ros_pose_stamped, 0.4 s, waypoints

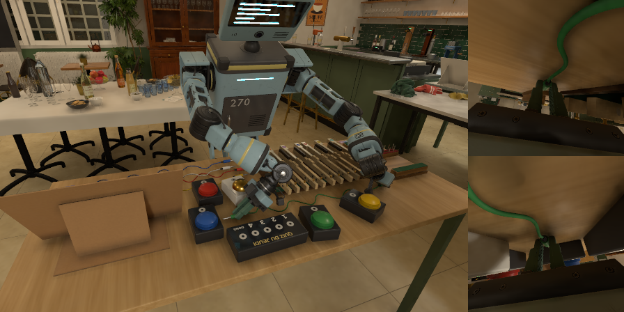R 552 -218 15, 0 -73 -68, 100 1 0, 12. L 553 425 16, -23 72 -66, -95 -30 1, 13. Base. Camera 1194 -468 602, -83 30 -47, 33 94 2
right_pose: {position: {x: 0.5520, y: -0.2179, z: 0.0155}, orientation: {x: 0.646, y: 0.650, z: -0.283, w: 0.284}}
right_gripper: {position: 0.0124}
left_pose: {position: {x: 0.5526, y: 0.4254, z: 0.0155}, orientation: {x: -0.733, y: 0.540, z: 0.337, w: 0.241}}
left_gripper: {position: 0.0128}
base: {forward: 0.0000, left: 0.0000, turn_left: 0.000}

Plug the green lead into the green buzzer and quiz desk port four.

right_pose: {position: {x: 0.5510, y: -0.2180, z: 0.0426}, orientation: {x: 0.647, y: 0.651, z: -0.280, w: 0.281}}
right_gripper: {position: 0.0002}
left_pose: {position: {x: 0.5541, y: 0.4187, z: 0.0351}, orientation: {x: -0.749, y: 0.539, z: 0.312, w: 0.226}}
left_gripper: {position: 0.0001}
